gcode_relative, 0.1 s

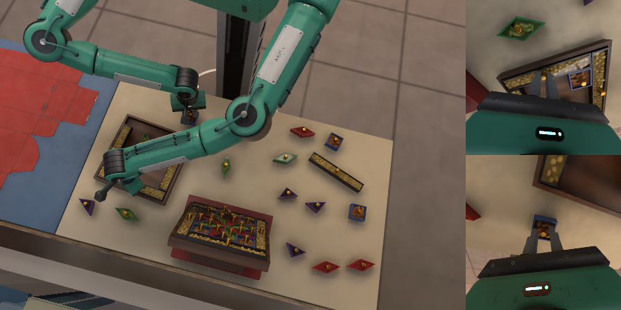R 335 -30 40, 0 0 -100, 48 -88 0, 24. L 638 -95 53, -1 -1 -100, -48 -88 1, 11. Base. Camera 806 247 1139, -33 -7 -94, -35 93 5

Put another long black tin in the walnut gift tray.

T1 G91 G1 X0.0 Y0.1 Z0.3 A0.2 B-0.1 C0.0 S0.0
T2 G91 G1 X0.0 Y0.0 Z0.0 A0.0 B0.0 C0.0 S24.2
